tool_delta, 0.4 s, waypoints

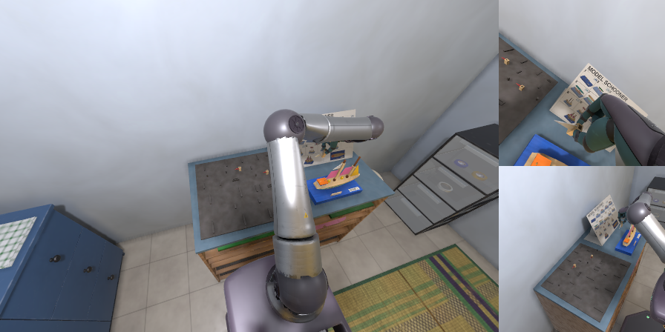R 352 548 594, 0 100 5, -27 -4 96, 1, tips 16 34 124, 17 57 125, 7 45 63, -10 43 56, -22 42 51. Base. Head -16 47. Camera 813, 0 74 67, 100 0 0

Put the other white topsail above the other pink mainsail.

R346445468500499499499t502515495i502484494m500500500r500500500l501500500
